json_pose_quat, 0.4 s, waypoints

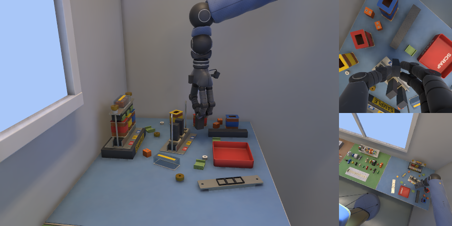R 660 -684 968, 0 -1 -100, -59 81 -1, 15, tips 0 -18 174, 15 20 177, -15 19 176. Base. Camera 562 317 1322, 20 -92 -34, -98 -21 -1
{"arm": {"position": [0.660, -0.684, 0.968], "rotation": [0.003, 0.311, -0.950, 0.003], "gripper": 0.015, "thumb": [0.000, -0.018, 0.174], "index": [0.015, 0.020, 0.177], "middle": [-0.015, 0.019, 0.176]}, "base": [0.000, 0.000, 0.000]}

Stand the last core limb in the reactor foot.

{"arm": {"position": [0.669, -0.684, 0.985], "rotation": [0.004, 0.449, -0.894, 0.005], "gripper": 0.001, "thumb": [0.000, 0.008, 0.161], "index": [0.015, -0.003, 0.167], "middle": [-0.015, -0.003, 0.167]}}
